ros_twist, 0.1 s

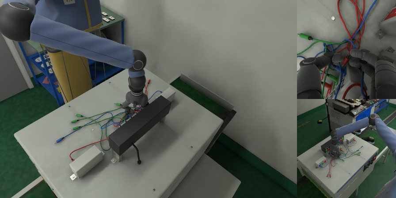R 857 -161 22, -2 8 -100, 84 55 3, 17, tips 0 -20 159, 15 19 160, -15 19 161. Base. Camera 1302 -660 887, -41 54 -74, 73 68 9

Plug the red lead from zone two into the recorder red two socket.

twist: {linear: {x: 0.001, y: -0.002, z: 0.013}, angular: {x: 0.00, y: -0.11, z: 0.26}}
gripper: {position: 0.018}
thumb: {thumb_x: 0.000, thumb_y: 0.000, thumb_z: 0.000}
index: {index_x: 0.000, index_y: 0.000, index_z: 0.000}
middle: {middle_x: 0.000, middle_y: 0.001, middle_z: -0.011}
cmd_vel: {linear: {x: 0.000, y: 0.000}, angular: {z: 0.00}}
